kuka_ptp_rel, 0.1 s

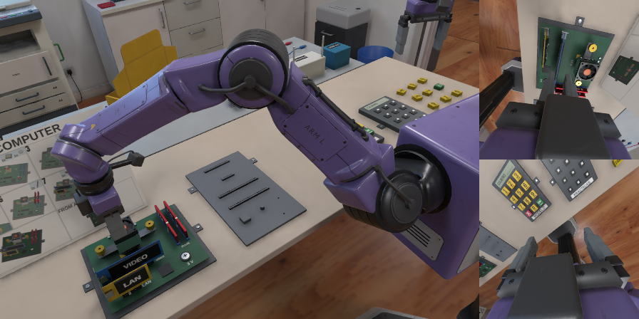R joints 155 49 52 107 91 118 -151, 420 -230 319, 0 0 -100, -39 -92 0, 94. L joints 152 26 -50 82 28 -72 58, 372 650 164, 0 0 -100, 99 10 0, 20. Torso joints 708. Base. Camera -205 612 718, 72 -32 -62, -46 -88 -8

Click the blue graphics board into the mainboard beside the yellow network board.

L: PTP_REL {A1 0.35, A2 -0.27, A3 -0.14, A4 -0.30, A5 0.15, A6 -0.81, A7 0.40}
L: GRIP(60.1)
